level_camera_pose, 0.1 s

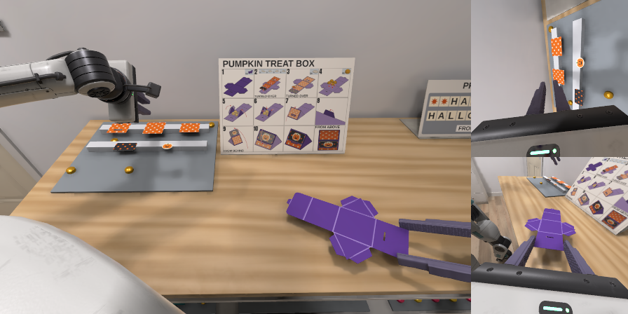R 344 425 206, -74 51 44, 51 0 86, 75. L -261 323 558, -6 67 74, 6 74 -67, 20. Base. Head 31 43. Camera 499, 0 68 73, 100 0 0
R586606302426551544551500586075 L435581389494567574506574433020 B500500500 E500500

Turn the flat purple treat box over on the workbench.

R586616300427553543551500586070
